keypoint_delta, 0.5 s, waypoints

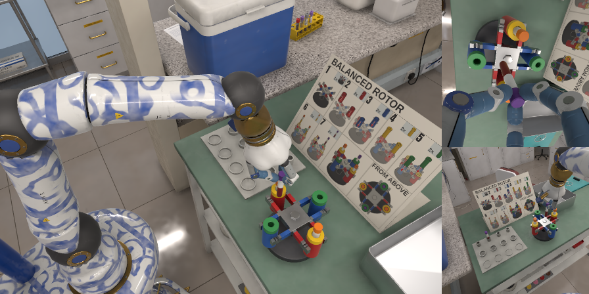R 85 586 421, 31 95 8, 93 -32 16, 11, tips 0 -13 146, 12 7 146, -13 7 146. Camera 1741, -5 76 65, 100 7 0

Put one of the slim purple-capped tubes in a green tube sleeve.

R481510461509496500487504496t500508496i490494494m511495494
